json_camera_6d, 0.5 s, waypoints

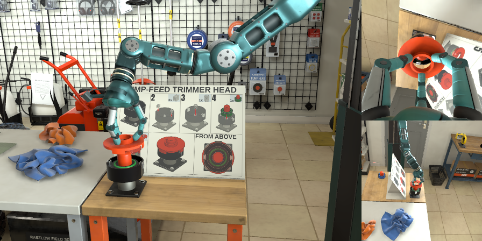R -163 45 1102, 2 96 29, 40 -27 87, 48, tips 0 -32 153, 28 16 152, -28 16 152. Base. Camera 1385, -2 -95 -30
{"arm": {"position": [-0.163, 0.045, 1.102], "rotation": [-0.915, -0.100, 0.390, 0.402, -0.273, 0.874], "gripper": 0.048, "thumb": [0.000, -0.032, 0.153], "index": [0.028, 0.016, 0.152], "middle": [-0.028, 0.016, 0.152]}, "base": [0.000, 0.000, 0.000]}

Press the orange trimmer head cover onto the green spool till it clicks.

{"arm": {"position": [-0.164, 0.055, 1.106], "rotation": [-0.915, -0.101, 0.390, 0.402, -0.272, 0.874], "gripper": 0.033, "thumb": [0.000, -0.017, 0.148], "index": [0.011, 0.005, 0.145], "middle": [-0.012, 0.007, 0.146]}, "base": [0.000, 0.000, 0.000]}
